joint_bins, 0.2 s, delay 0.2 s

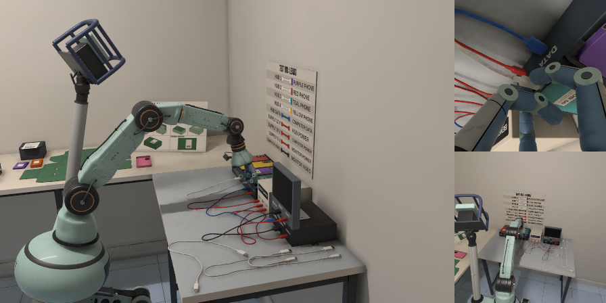R joints -8 25 71 -10 58 9, 630 58 64, 24 -8 -97, 97 7 23, 20, tips 0 28 100, 13 1 133, -13 1 132. Torso joints 74. Base. Camera 170 -1495 710, 22 93 -30, 97 -24 -2

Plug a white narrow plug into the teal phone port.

129 128 129 130 127 127 9 128 128 128 128 128 128 128 128 128 128 128 128 128
